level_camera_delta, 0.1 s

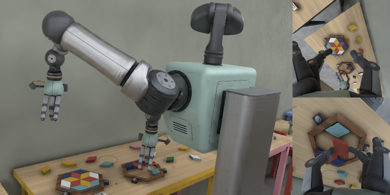R 63 574 1272, -1 100 0, -21 0 -98, 34, tips 0 -27 145, 23 84 143, 0 25 146, -23 78 145. L -357 344 1142, 0 100 0, -15 0 99, 47, tips 0 34 145, 23 -103 129, 0 -31 147, -23 -103 129. Base. Camera 646, 2 20 98, 100 -10 0

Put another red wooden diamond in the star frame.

R515509526500510500485t500506499i500499501m500491498 L500500500500500500499t500500500i500500500m500500500r500500500 B500500500
